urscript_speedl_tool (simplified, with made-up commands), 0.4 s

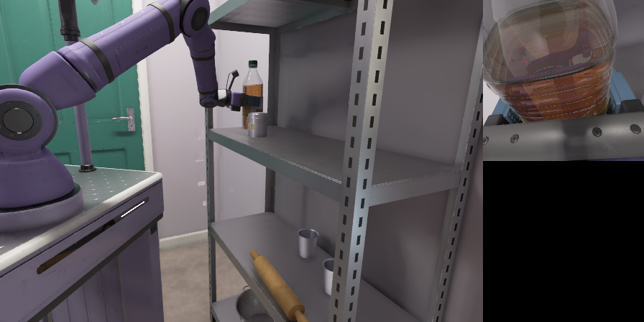R 51 47 1228, 96 10 26, 26 -1 -97, 74. Camera 1206, 0 24 97, 100 -1 0

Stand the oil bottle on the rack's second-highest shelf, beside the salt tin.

speedl(in_tool([-0.002, 0.000, 0.012, -0.01, 0.00, 0.01]), a=5)
rq_move(69)
